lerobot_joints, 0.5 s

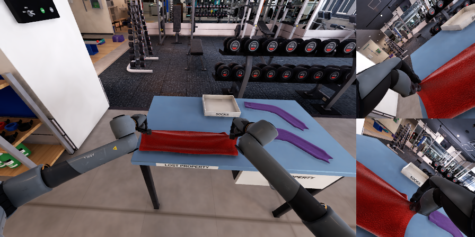R joints 17 39 -27 109 14 -62 40, 633 -215 890, 23 2 -97, 97 5 23, 0, tips 16 35 124, 24 51 125, 6 52 125, -13 47 121. L joints 24 59 -43 114 15 -59 66, 615 231 889, 22 0 -98, -97 -5 -22, 0, tips 16 -37 124, 24 -51 125, 6 -52 125, -13 -47 121. Torso joints 639. Base. Camera 133 9 1402, 75 8 -66, 10 -99 0
{"right_j1.pos": 17.4, "right_j2.pos": 39.2, "right_j3.pos": -26.6, "right_j4.pos": 109.1, "right_j5.pos": 13.8, "right_j6.pos": -61.7, "right_j7.pos": 40.2, "right_grip.pos": 0, "right_thumb_x.pos": 16.4, "right_thumb_y.pos": 34.8, "right_thumb_z.pos": 124.2, "right_index_x.pos": 23.8, "right_index_y.pos": 50.9, "right_index_z.pos": 125.1, "right_middle_x.pos": 5.6, "right_middle_y.pos": 51.6, "right_middle_z.pos": 125.1, "right_ring_x.pos": -12.6, "right_ring_y.pos": 47.2, "right_ring_z.pos": 121.3, "left_j1.pos": 24.4, "left_j2.pos": 59.5, "left_j3.pos": -43.1, "left_j4.pos": 113.8, "left_j5.pos": 15.0, "left_j6.pos": -59.1, "left_j7.pos": 66.0, "left_grip.pos": 0, "left_thumb_x.pos": 16.0, "left_thumb_y.pos": -36.6, "left_thumb_z.pos": 123.8, "left_index_x.pos": 23.8, "left_index_y.pos": -50.8, "left_index_z.pos": 125.0, "left_middle_x.pos": 5.6, "left_middle_y.pos": -52.3, "left_middle_z.pos": 124.8, "left_ring_x.pos": -12.6, "left_ring_y.pos": -47.1, "left_ring_z.pos": 121.2, "t1.pos": 639.2, "forward.pos": 0.0, "left.pos": 0.0, "turn_left.pos": 0.0}

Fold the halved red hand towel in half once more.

{"right_j1.pos": 20.3, "right_j2.pos": 33.8, "right_j3.pos": -29.0, "right_j4.pos": 95.1, "right_j5.pos": 6.9, "right_j6.pos": -48.9, "right_j7.pos": 41.1, "right_grip.pos": 0, "right_thumb_x.pos": 22.3, "right_thumb_y.pos": 73.3, "right_thumb_z.pos": 104.6, "right_index_x.pos": 21.8, "right_index_y.pos": 28.3, "right_index_z.pos": 114.1, "right_middle_x.pos": 5.6, "right_middle_y.pos": 39.9, "right_middle_z.pos": 118.9, "right_ring_x.pos": -12.2, "right_ring_y.pos": 48.0, "right_ring_z.pos": 121.3, "left_j1.pos": 25.7, "left_j2.pos": 51.0, "left_j3.pos": -45.2, "left_j4.pos": 99.4, "left_j5.pos": 5.0, "left_j6.pos": -49.5, "left_j7.pos": 67.8, "left_grip.pos": 0, "left_thumb_x.pos": 22.3, "left_thumb_y.pos": -73.8, "left_thumb_z.pos": 104.5, "left_index_x.pos": 21.7, "left_index_y.pos": -27.9, "left_index_z.pos": 113.8, "left_middle_x.pos": 5.6, "left_middle_y.pos": -40.9, "left_middle_z.pos": 119.3, "left_ring_x.pos": -13.1, "left_ring_y.pos": -47.8, "left_ring_z.pos": 121.2, "t1.pos": 639.4, "forward.pos": 0.1, "left.pos": 0.0, "turn_left.pos": 0.0}
